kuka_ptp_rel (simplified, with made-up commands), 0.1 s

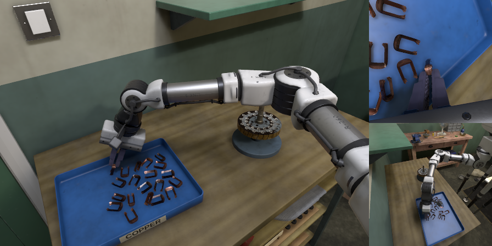R joints 15 94 -94 90 -82 62 -99, 738 371 43, 5 42 -91, 13 90 42, 7. Torso joints 561. Base. Camera 202 284 522, 79 -18 -58, -26 -97 -5

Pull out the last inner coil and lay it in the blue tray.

GRIP(21.5)
